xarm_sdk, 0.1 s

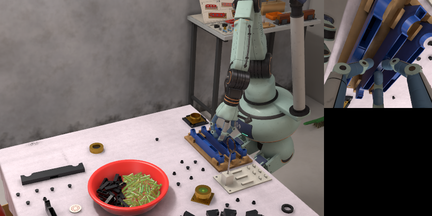R 349 249 58, 24 -1 -97, 97 -4 24, 18, tips 0 -18 147, 13 9 144, -14 9 145. Base. Camera 1342 1534 1068, -43 -76 -48, -87 48 1
arm.set_servo_cartesian([349.3, 249.1, 58.4, 166.1, 0.0, 87.8])
arm.set_gripper_position(106)
arm.move_thumb(0.0, -17.9, 146.5)
arm.move_index(12.9, 9.3, 144.3)
arm.move_middle(-14.2, 9.1, 144.8)
base.move(0.0, 0.0, 0.0)

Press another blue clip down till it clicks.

arm.set_servo_cartesian([349.1, 249.1, 42.4, 166.7, 0.1, 87.9])
arm.set_gripper_position(124)
arm.move_index(16.1, 8.4, 147.0)
arm.move_middle(-15.7, 8.6, 146.6)
base.move(0.0, -0.1, 0.0)
